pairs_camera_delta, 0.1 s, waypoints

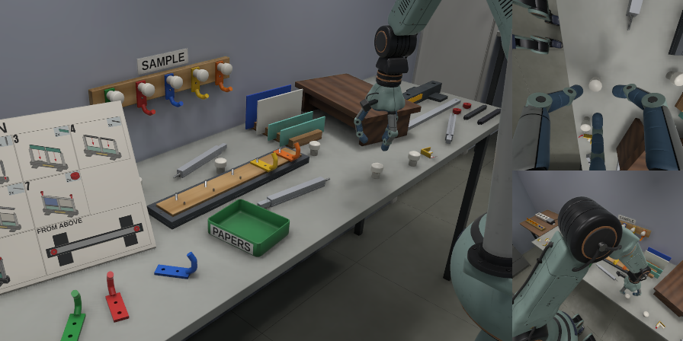R 310 -78 1353, -5 88 47, -28 -46 84, 51, tips 0 -33 147, 29 17 146, -29 17 146. Base. Camera 662, 4 -88 -47

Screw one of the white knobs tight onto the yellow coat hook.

position x=+6 y=+11 z=+8 rotation rx=-0.5 ry=-0.7 rz=-1.4 grip=+1 index index_x=+0 index_y=+0 index_z=+0 middle middle_x=+0 middle_y=+0 middle_z=+0
